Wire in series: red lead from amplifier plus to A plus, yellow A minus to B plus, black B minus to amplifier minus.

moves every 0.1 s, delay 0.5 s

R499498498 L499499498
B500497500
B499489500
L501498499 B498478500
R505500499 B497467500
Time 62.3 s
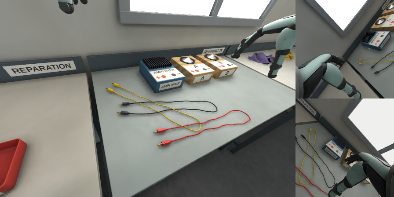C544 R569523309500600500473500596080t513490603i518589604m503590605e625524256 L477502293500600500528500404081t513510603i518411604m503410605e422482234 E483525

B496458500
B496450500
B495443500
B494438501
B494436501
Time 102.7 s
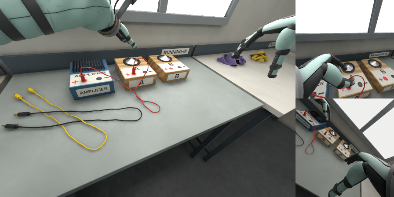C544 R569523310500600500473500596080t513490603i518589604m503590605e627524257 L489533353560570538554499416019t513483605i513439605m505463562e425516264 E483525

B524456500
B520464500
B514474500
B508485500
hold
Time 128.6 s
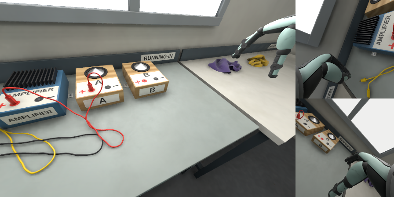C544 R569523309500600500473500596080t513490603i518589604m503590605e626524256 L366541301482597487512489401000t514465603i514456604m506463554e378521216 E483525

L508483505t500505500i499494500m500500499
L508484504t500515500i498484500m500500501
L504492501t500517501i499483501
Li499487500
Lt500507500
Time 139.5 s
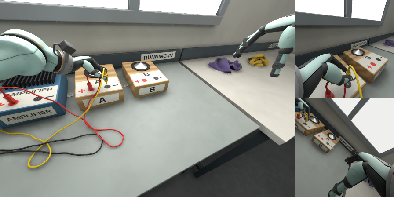C544 R569523309500600500473500596080t513490603i518589604m503590605e626524255 L466557332570571511515500401003t513473605i513452607m506463553e392538248 E483525

L500504499
L500503499
L499503499
L499504498
L499503498
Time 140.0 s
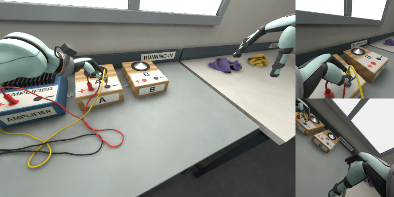C544 R569523309500600500473500596080t513490603i518589604m503590605e626524255 L467559333570571510515500401003t513473605i513452607m506463553e392539248 E483525

hold
L499501499t500488496i502513495
Lt501486496i503514495
Lt501484495i503516494m500499499
Lt501480493i503520492
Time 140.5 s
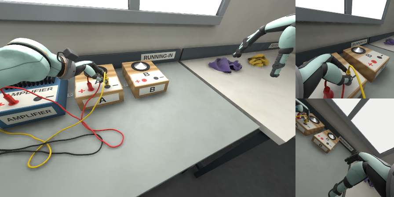C544 R569523309500600500473500596080t513490603i518589604m503590605e626524255 L467561333570571511515500401003t513473605i513452606m506463553e391540248 E483525

L499503499t502471487i504529484m500500501
L499505499t503466483i505534479m500500501
L500508499t503466482
L500509499i506533479m500500499
L499510499
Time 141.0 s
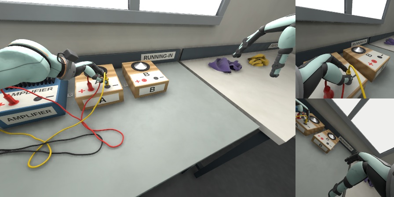C544 R569523309500600500473500596080t513490603i518589604m503590605e626524255 L466562333570571511515500401002t514472605i515452607m506462553e391541248 E483525

L499511499
hold
L500507499
hold
hold
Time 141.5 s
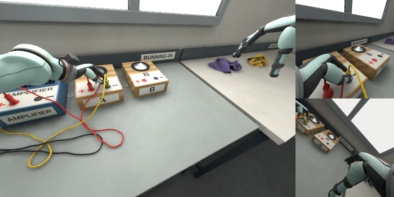C544 R569523309500600500473500596080t513490603i518589604m503590605e625524256 L466564333570570511515500401001t514471605i514453606m506462553e391542249 E483525

E508500
E532500
E565500
E595500
E611500
E607500
E584500
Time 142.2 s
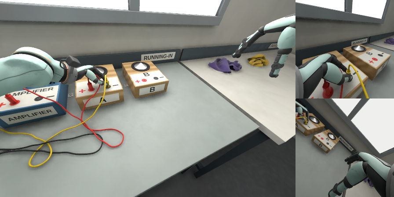C544 R570523308500600500474500597080t513490603i518589604m503590605e626524254 L468565334570570510514500401001t515471604i514452606m506462553e391543251 E484525

E550500
hold
hold
hold
hold
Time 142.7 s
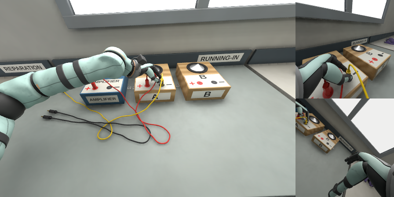C544 R603523266500600500521500598080t513490603i518589604m503590605e628524193 L524565336567570477467500406001t515471604i514452606m506462553e418543297 E513525

hold
hold
L499503500
L499499500
L499497500
L499497500t503467483
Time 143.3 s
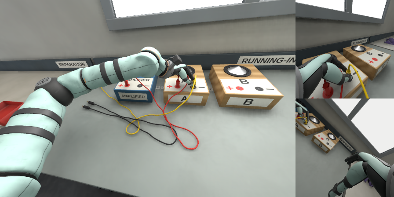C543 R608523254500600500533500594080t513490603i518589604m503590605e624524178 L538566333564570469456500410001t515471604i514452606m506462553e427543307 E520525

L499497500t502476489i504524487m500500502
Lt500495497i501503497m500500504
Lt500509500i499488499m500502507
Lt500511500i499485499m500501507
L498498499t500511500i499484500
Lt500507500i499492500
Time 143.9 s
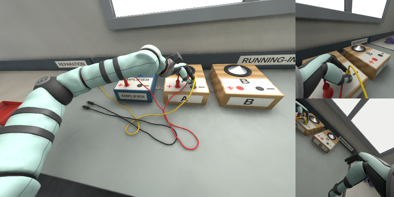C543 R608523253500600500533500595080t513490603i518589604m503590605e623524177 L537565332563571469456500410001t513472605i514453606m506462553e427542306 E520525

Lt500502500i500499500m500500502
hold
Lt500499500
hold
L499500499
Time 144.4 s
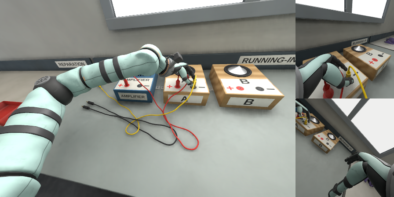C543 R608523253500600500533500595080t513490603i518589604m503590605e624524177 L537564332563571469456500410019t513482604i513438605m506464561e427542306 E520525

L498499500
L492490503
L485479506501501500500
L478469509502502503500
L474461511503503507500
L473456510506504511500
L471456509508505514500
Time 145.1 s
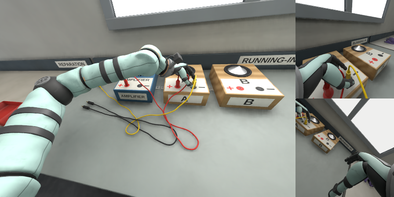C543 R608523253500600500533500595080t513490603i518589604m503590605e623524177 L537564332563571469456500410019t513483604i513439605m506464562e426542306 E520525

L464465511509505516500
L456476514509506516500
L451485515510506516500e488485492
L450491515510506515500
L450495515510505515500
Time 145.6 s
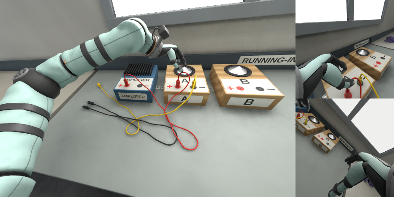C543 R608523253500600500533500594080t513490603i518589604m503590605e624524177 L524546338552580471451500413019t513483604i513439605m506464562e423529303 E520525

L450498515511505515500
L450499516511506515500
L449499516511506515500
L449499515512505514500
L450499514512505514500
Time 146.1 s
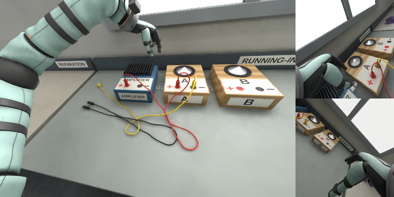C543 R608523254500600500533500594080t513490603i518589604m503590605e624524177 L499537347524596483442500419019t513483604i513439605m506464562e415523298 E520525

L450500514512505514500
L450501515513506513500
L451507514513506513500
L452513513513505513500
L455521512513505512500
